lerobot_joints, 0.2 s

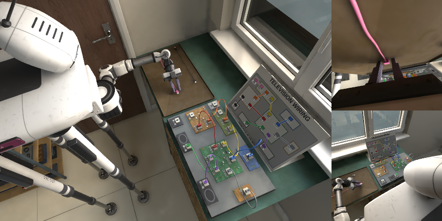R joints -92 70 90 100 -115 -87 83, 624 165 20, -1 -71 -71, 100 -2 0, 26. Torso joints 594. Base. Camera 377 -591 1006, 11 54 -83, 93 -36 -11
{"j1.pos": -91.7, "j2.pos": 69.8, "j3.pos": 90.3, "j4.pos": 99.9, "j5.pos": -114.8, "j6.pos": -87.4, "j7.pos": 83.2, "grip.pos": 24, "t1.pos": 594.3, "forward.pos": 0.0, "left.pos": 0.0, "turn_left.pos": 0.0}

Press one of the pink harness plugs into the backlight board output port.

{"j1.pos": -91.6, "j2.pos": 70.0, "j3.pos": 90.3, "j4.pos": 100.1, "j5.pos": -114.6, "j6.pos": -87.4, "j7.pos": 82.9, "grip.pos": 0, "t1.pos": 594.3, "forward.pos": 0.0, "left.pos": 0.0, "turn_left.pos": 0.0}
